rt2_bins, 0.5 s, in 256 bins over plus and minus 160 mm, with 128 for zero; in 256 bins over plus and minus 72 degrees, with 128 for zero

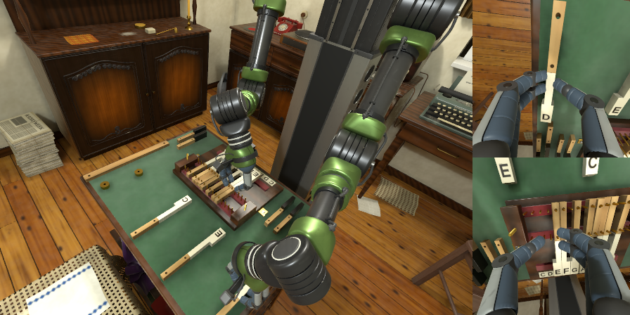R 490 62 866, 2 -7 -100, -1 -100 7, 19, tips 0 -18 145, 12 17 146, -12 18 146. L 660 271 816, 2 0 -100, 0 -100 0, 6, tips 0 10 144, 12 -13 146, -12 -13 146. Base. Camera 869 364 1397, -58 -47 -66, -70 71 11

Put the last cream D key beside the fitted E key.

0 213 153 129 132 126 128 213 128 128 128 128 128 128 128 128 128 79 114 167 130 122 128 255 128 128 128 128 128 128 128 129 127 128 128 128
